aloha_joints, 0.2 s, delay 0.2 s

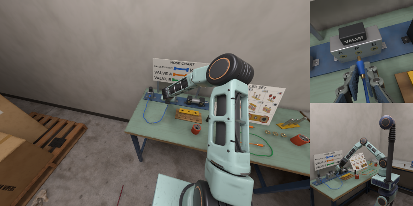R joints 1 50 33 101 -108 34 -70, 672 199 102, 65 0 -76, 1 -100 1, 14. Torso joints 427. Base. Head 14 45. Camera -1 155 717, 69 17 -70, 25 -97 0
[0.021, 0.871, 0.576, 1.771, -1.889, 0.599, -1.228, 0.10, 0.427, 0.000, 0.000, 0.000, 0.248, 0.780]

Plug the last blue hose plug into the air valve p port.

[0.009, 0.954, 0.552, 1.736, -1.996, 0.595, -1.147, 0.00, 0.428, 0.000, 0.000, 0.000, 0.246, 0.781]
